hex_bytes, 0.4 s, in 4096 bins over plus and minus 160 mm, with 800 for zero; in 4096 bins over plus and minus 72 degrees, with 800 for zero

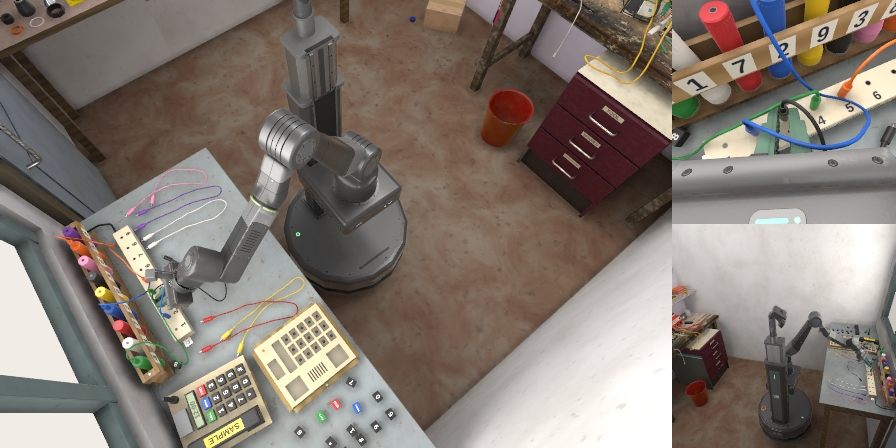R -487 1088 274, -68 70 -21, -30 0 95, 10. Base. Camera 1155, -2 91 41, 100 2 0

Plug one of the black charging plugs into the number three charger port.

800800800800800800FF7800800800
